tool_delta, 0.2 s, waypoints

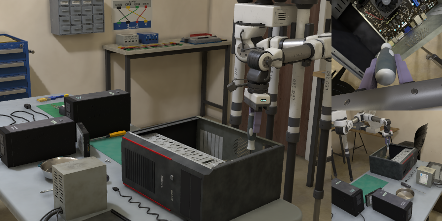R 298 503 1538, -3 100 -1, -19 1 98, 31. Base. Camera 731, 0 28 96, 100 -1 0

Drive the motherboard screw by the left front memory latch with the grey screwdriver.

R500497504499500565491 B500500500
